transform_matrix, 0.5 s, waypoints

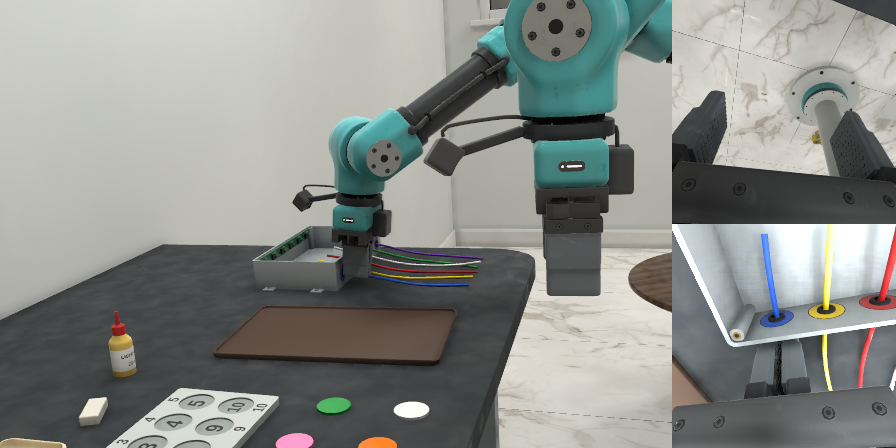R 830 -66 28, 10 -1 -99, -11 -99 0, 3. L 541 409 170, 0 0 -100, 0 -100 0, 94. Camera 573 1047 350, 24 -95 -21, -97 -23 -8
right matrix: 0.989 -0.112 0.101 0.830 -0.112 -0.994 -0.009 -0.066 0.101 -0.002 -0.995 0.028; gripper: 0.003
left matrix: 1.000 0.000 0.001 0.541 0.000 -1.000 0.000 0.409 0.001 0.000 -1.000 0.170; gripper: 0.094

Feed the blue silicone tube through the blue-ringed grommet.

right matrix: 0.988 -0.113 0.102 0.830 -0.113 -0.994 -0.010 -0.066 0.102 -0.002 -0.995 0.028; gripper: 0.016
